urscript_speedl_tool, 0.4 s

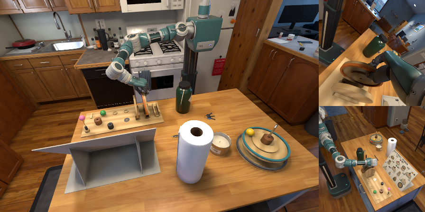R -112 500 723, 16 99 0, 96 -16 21, 4, tips 18 33 125, 29 52 126, 9 53 125, -10 41 57, -21 40 52. Base. Camera 667, -2 64 77, 100 4 0

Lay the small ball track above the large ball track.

speedl(in_tool([-0.053, 0.066, -0.086, 0.22, 0.03, -0.06]), a=5)
rq_move(255)
set_thumb([0.000, 0.000, 0.000])
set_index([0.000, 0.000, 0.000])
set_middle([0.000, 0.000, 0.000])
set_ring([-0.001, 0.003, -0.003])
set_little([-0.001, 0.002, -0.002])
set_base([0.000, 0.000, 0.000])
